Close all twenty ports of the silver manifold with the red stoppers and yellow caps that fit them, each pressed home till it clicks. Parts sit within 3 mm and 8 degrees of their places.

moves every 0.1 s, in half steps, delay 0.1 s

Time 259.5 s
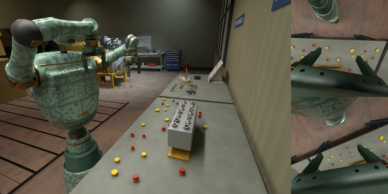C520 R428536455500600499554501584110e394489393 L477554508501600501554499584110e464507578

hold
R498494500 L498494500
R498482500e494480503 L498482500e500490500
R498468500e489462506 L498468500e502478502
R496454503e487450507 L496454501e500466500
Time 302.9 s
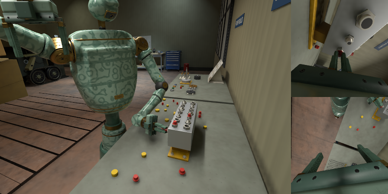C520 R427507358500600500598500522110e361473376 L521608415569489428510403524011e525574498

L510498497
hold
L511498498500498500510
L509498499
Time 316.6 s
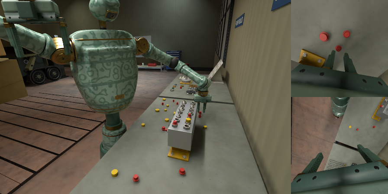C520 R428507357500600500598500522110e361473376 L595624494500600499599500488028e552540545

L496514505
L492528510
L493532509
L498526504
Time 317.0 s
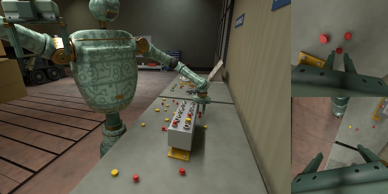C520 R428507357500600500598500522110e361473376 L594628495500600500599500488028e551541545

L500518500
L500512500
L500506500
hold
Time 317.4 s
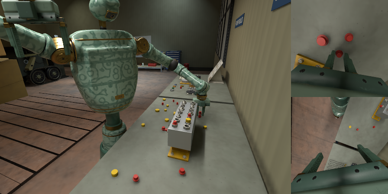C520 R428507357500600500598500522110e361473376 L594631495500600499599500487028e550544544

L500500500
L500500500500500500472
hold
hold
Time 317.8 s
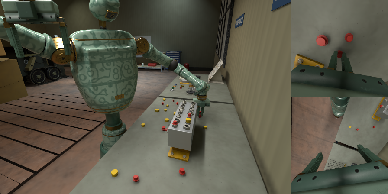C520 R428507357500600500598500522110e361473376 L594632495500600499599500487014e550544543

hold
L498496501
L498484501
L500466500
L498442497
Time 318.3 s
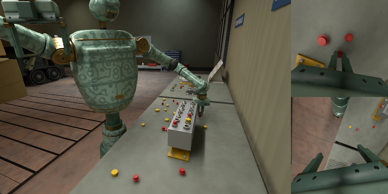C520 R428507357500600500598500522110e361473376 L594629496500600500599500488014e550543544

L495422496
L493406492501500502500
L490396487
L485394479
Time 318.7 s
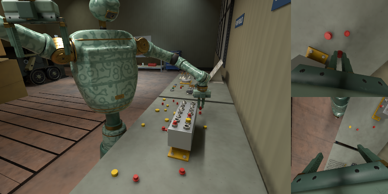C520 R428507357500600500598500522110e361473376 L593612494501600500599499488014e553533549

L481398472
L472404461
L465412449
L457428435
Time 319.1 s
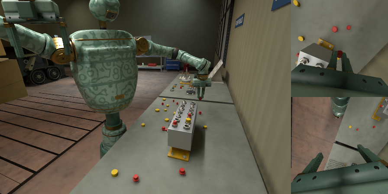C520 R428507357500600500598500522110e361473376 L588592487501600500599499488014e555523551

L453444423501502502500
L449456416
L444466412
L443480411
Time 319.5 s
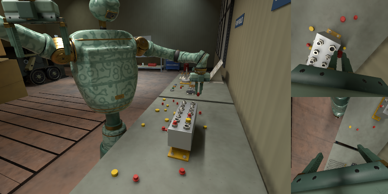C520 R428507357500600500598500522110e361473376 L578580471500600500599500488014e558528542

L443492411e509540416
L449504416
L454516430
L468526449
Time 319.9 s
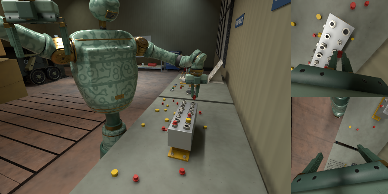C520 R428507357500600500598500522110e361473376 L567580452500600500599500488014e560535525

L481528472
L491518489
L497506499
hold
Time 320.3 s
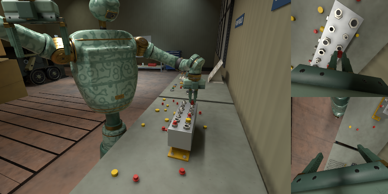C520 R428507357500600500598500522110e361473376 L563584447500600500599500488014e559540518

hold
L500502500
L498518501
L498534504
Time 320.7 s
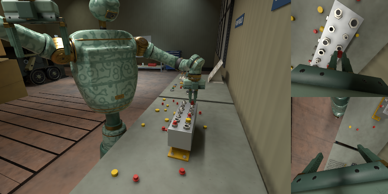C520 R428507357500600500598500522110e361473376 L563585447500600499599499488014e559540518

L498540504
L498538501
L500532500
L500528500
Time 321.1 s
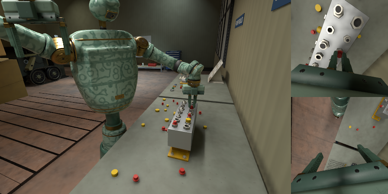C520 R428507357500600500598500522110e361473376 L563593447500600500599500488014e557544519

L501530502
hold
hold
hold
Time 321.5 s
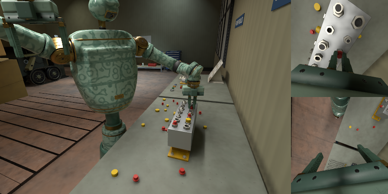C520 R427507357500600500598500522110e361473376 L563594447501600499599499488014e556545519

L500524500
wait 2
L502502499
hold
L500500500501500502500
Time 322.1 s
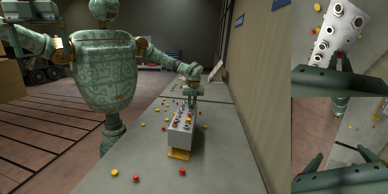C520 R428507357500600500598500522110e361473376 L563594447500600500599500488014e556545519

L501500502500500500510
L500498500
hold
L500496500
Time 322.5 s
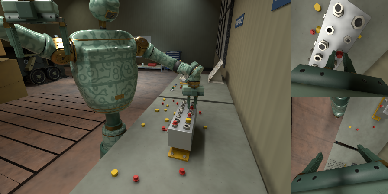C520 R428507357500600500598500522110e361473376 L563594447500600499599500488024e556544519

L501492502500500500506
L501480502
L501468502500502500500
L507458505499510503500
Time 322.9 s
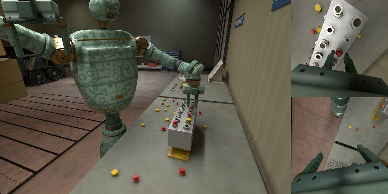C520 R428507357500600500598500522110e361473376 L563591447500600499599500488030e557543519

L521452508498520504500
L542464517495528503500
L558484524493534504500
L564506525493536504500
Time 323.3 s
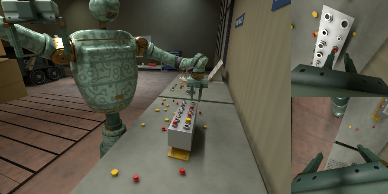C520 R428507357500600500598500522110e361473376 L569583450498600497596501472030e559538521

L565522524493536504500
L559540521492534502500e486528504
L550552517492534502500
L539562514492536502500
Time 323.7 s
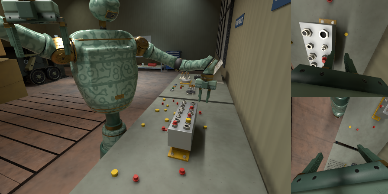C520 R428507357500600500598500522110e361473376 L582589454492600494585503448030e558541524

L529568511494536501500
L520572507494534501500
L515574505494534501500
L509576504492536502500
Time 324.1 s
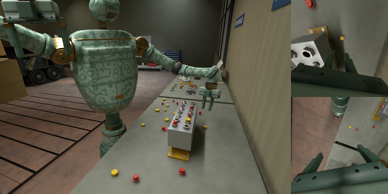C520 R428507357500600500598500522110e361473376 L588603457487599492569503427030e554547521

L506574503492536502500
L505570501494532501500
L503564501496528500500
L500550500496522500500
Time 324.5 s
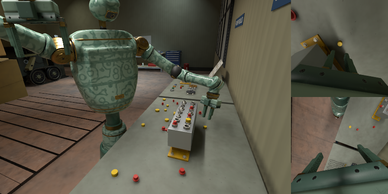C520 R428507357500600500598500522110e361473376 L590618457482598492548501413030e551553515

L499536498496516500500
L502518499497510499500
hold
hold
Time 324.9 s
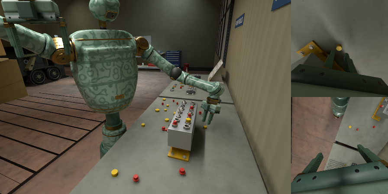C520 R428507357500600500598500522110e361473376 L590625457480598492539500408030e550555510

hold
L499516505
L498534508502498499500
L499538505
L498530501
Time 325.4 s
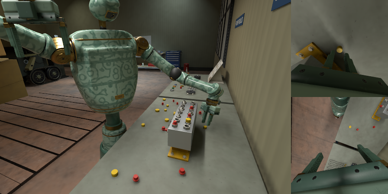C520 R428507357500600500598500522110e361473376 L590628458481598492539500408030e549555510

L500520500
L500512500
L500506500
L498504501
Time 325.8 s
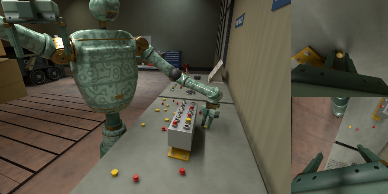C520 R428507357500600500598500522110e361473376 L590633458481598492539500408030e548556507

hold
hold
L500500500500500500470
hold
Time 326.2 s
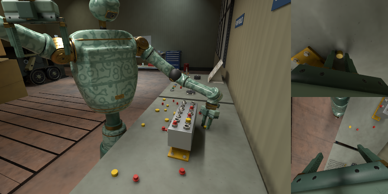C520 R428507357500600500598500522110e361473376 L590634458481598492539500408030e548556507

hold
hold
L500496500
L498482501
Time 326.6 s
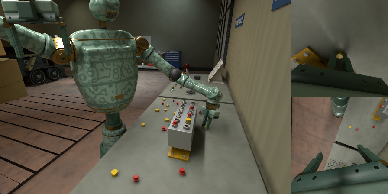C520 R428507357500600500598500522110e361473376 L590634458481598492539500408019e548556506

L499466503
L499444503
L500422500
L497406499
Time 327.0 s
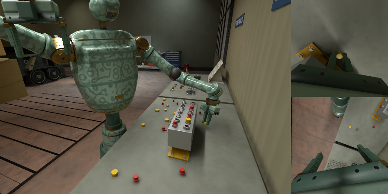C520 R428507357500600500598500522110e361473376 L590625458482598492540500408019e549556511

L494398497
L488394495499502503500
L484394493
L477396488
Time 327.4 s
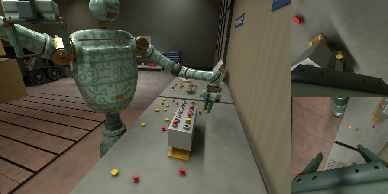C520 R428507357500600500598500522110e361473376 L588604457482598492539499408019e553550518

L466400481
L449414472
L437426463
L424444454
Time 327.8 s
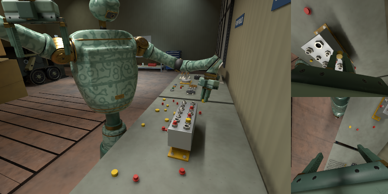C520 R428507357500600500598500522110e361473376 L580584453482598491540499408019e558542521

L415458450501502502500
L409472447e502502464
L410484446501500502500e497510455
L409498444
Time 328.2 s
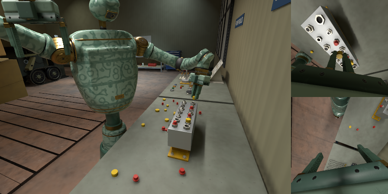C520 R428507357500600500598500522110e361473376 L562577442482598492539500408019e559539517

L410508446
L419522452
L430530460
L452534473
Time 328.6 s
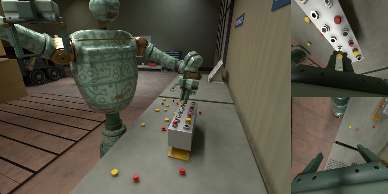C520 R428507357500600500598500522110e361473376 L545580431481598492539500408019e557543507

L473532486e479530484
L490522494
hold
L500500500500500500500
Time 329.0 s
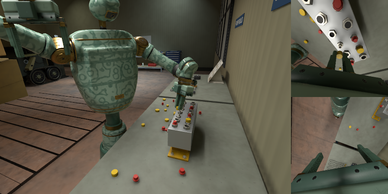C520 R428507357500600500598500522110e361473376 L539585428481598492539500408019e553548503

hold
L501502502
L505516504
L509534507
L507540505
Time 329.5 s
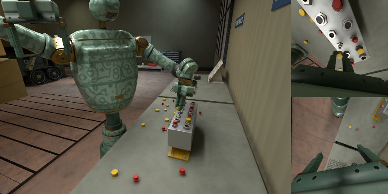C520 R428507357500600500598500522110e361473376 L540587428481598492539500408019e553549503

L504538502
L500532500
L500528500
L500520500
